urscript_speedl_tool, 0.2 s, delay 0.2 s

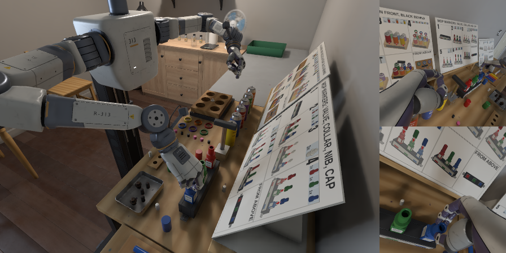R 0 470 357, 3 100 6, 78 1 -63, 13, tips 14 31 124, 24 58 125, 6 59 125, -10 42 56, -22 42 51. L 159 317 805, -56 64 -52, -68 0 74, 0, tips 33 -78 95, 28 -110 121, 5 -40 64, -9 -38 59, -22 -37 55. Base. Camera 601, 0 60 80, 100 1 0

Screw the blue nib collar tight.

speedl(in_tool([0.001, 0.002, -0.003, -0.14, 0.01, 2.04]), a=5) # right
rq_move(255) # right
set_thumb([0.000, 0.000, 0.000]) # right
set_index([0.000, 0.000, 0.000]) # right
set_middle([0.000, 0.000, 0.000]) # right
set_ring([0.000, 0.000, 0.000]) # right
set_little([0.000, 0.000, 0.000]) # right
speedl(in_tool([0.000, 0.000, 0.000, 0.00, 0.00, 0.00]), a=5) # left
rq_move(255) # left
set_thumb([0.000, 0.000, 0.000]) # left
set_index([0.000, 0.000, 0.000]) # left
set_middle([0.000, 0.000, 0.000]) # left
set_ring([0.000, 0.000, 0.000]) # left
set_little([0.000, 0.000, 0.000]) # left
set_base([0.000, 0.000, 0.00])
